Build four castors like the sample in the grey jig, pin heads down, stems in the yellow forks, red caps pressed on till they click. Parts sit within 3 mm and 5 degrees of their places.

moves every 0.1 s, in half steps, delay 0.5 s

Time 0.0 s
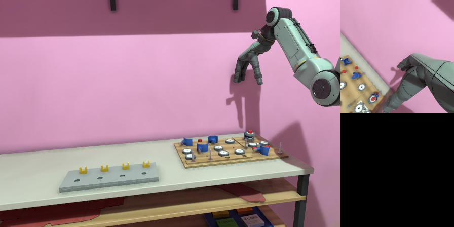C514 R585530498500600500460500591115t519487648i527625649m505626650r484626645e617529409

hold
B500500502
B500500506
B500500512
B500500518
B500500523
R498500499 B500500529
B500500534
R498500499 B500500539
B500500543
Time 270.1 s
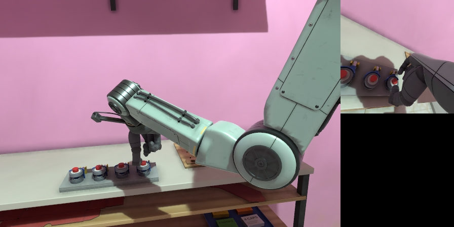C514 R479583422501600502528497596023t522526629i523585631m508552590r487549580e543546342

R540484521
R527498513
R514500508
R507500504
hold
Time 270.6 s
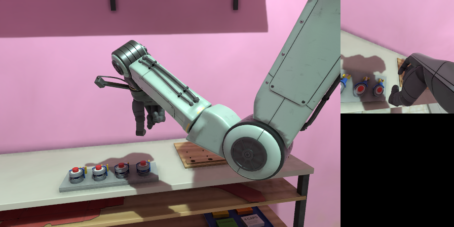C514 R485560426500600502528498596023t522526629i523585631m508552590r487549580e540544347

R502500501
hold
hold
hold
hold
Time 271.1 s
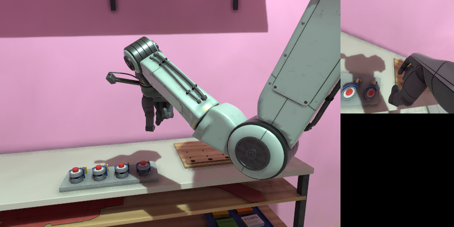C514 R490559428501600502528498596023t522526629i523585631m508552590r487549580e542544347

hold
hold
hold
hold
hold
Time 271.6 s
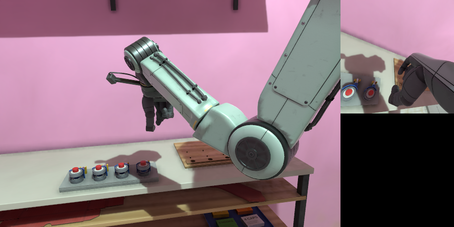C514 R490559428501600502528497596023t522526629i523585631m508552590r487549580e542544347

hold
hold
hold
hold
hold
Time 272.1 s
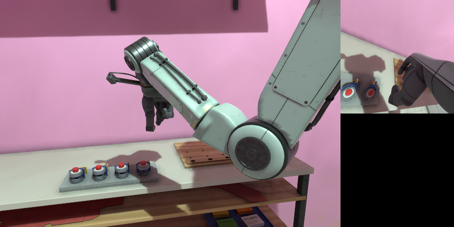C514 R490559428501600502528497596023t522526629i523585631m508552590r487549580e542544347

done
